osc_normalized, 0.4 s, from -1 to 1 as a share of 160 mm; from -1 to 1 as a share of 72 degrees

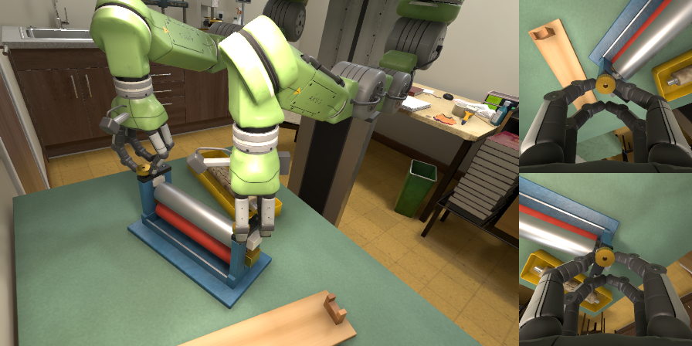R 670 -131 1019, -6 -3 -100, 41 -91 0, 22, tips 18 -19 146, 18 18 146, -18 7 142, -18 -5 142. L 673 140 1019, -4 5 -100, -76 -65 0, 22, tips 18 19 146, 18 -20 147, -18 -7 143, -18 7 143. Base. Camera 955 312 1336, -72 -43 -54, -57 81 11

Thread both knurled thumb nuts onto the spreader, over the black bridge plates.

[-0.008, 0.031, -0.001, 0.000, 0.002, -0.250, 0.90, -0.001, 0.047, -0.025, 0.000, -0.062, -0.037, 0.000, -0.066, -0.038, 0.000, 0.057, -0.034, 0.025, 0.016, -0.001, -0.001, 0.002, -0.255, 0.89, 0.000, -0.027, -0.015, 0.000, 0.043, -0.016, 0.000, 0.042, -0.017, 0.000, -0.041, -0.019, 0.000, 0.000, 0.000]
